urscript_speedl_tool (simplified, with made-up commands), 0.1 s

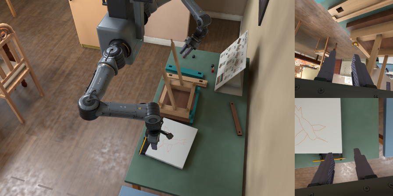R 16 1238 747, 6 100 1, -26 3 -96, 42. L 232 1238 1499, -61 70 -37, 54 3 -84, 34. Base. Camera 1464, -2 75 66, 100 2 0

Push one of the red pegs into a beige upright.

right: speedl(in_tool([0.000, 0.000, 0.000, 0.00, 0.00, 0.00]), a=5)
right: rq_move(142)
left: speedl(in_tool([0.224, 0.094, -0.058, -0.04, 0.65, -0.12]), a=5)
left: rq_move(174)
set_base([0.000, 0.000, 0.00])
